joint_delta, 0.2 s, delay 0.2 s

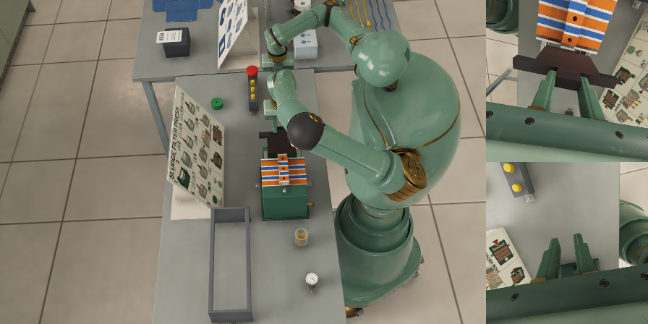R joints 50 73 -36 128 136 -134 9, 359 -345 239, -1 -1 -100, -100 0 1, 20. L joints 133 -3 -112 98 147 -77 18, 365 -70 299, 1 -1 -100, 100 0 1, 32. Torso joints 339. Base. Camera 423 969 1584, 5 -58 -81, -100 2 -7

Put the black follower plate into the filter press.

R499500500499500500499500 L476489486503465525506468 B500500500
